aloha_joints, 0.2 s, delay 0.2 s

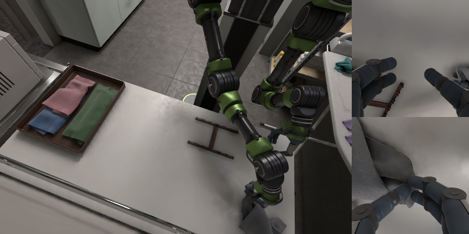R joints -35 55 45 9 -58 166, 686 227 904, 3 3 -100, -68 -73 -4, 0, tips 0 -10 146, 12 6 148, -12 7 147. L joints 4 7 142 -10 -99 -167, 485 265 986, 19 -2 -98, 91 37 17, 37, tips 0 28 145, 12 -26 146, -12 -26 146. Torso joints 546. Base. Camera 861 -110 1628, -48 -8 -87, -32 94 9
[0.070, 0.127, 2.471, -0.173, -1.729, -2.913, 0.29, 0.000, 0.028, 0.145, 0.012, -0.026, 0.146, -0.012, -0.026, 0.146, -0.615, 0.961, 0.782, 0.163, -1.018, 2.903, 0.00, 0.000, -0.010, 0.146, 0.012, 0.006, 0.148, -0.012, 0.007, 0.147, 0.546, 0.000, 0.000, 0.000]

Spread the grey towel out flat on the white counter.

[0.070, 0.126, 2.471, -0.173, -1.729, -2.913, 0.29, 0.000, 0.027, 0.145, 0.012, -0.026, 0.146, -0.012, -0.026, 0.146, -0.610, 0.904, 0.955, 0.167, -1.094, 2.914, 0.00, 0.000, 0.008, 0.138, 0.012, -0.007, 0.141, -0.012, -0.006, 0.141, 0.546, 0.000, 0.000, 0.000]
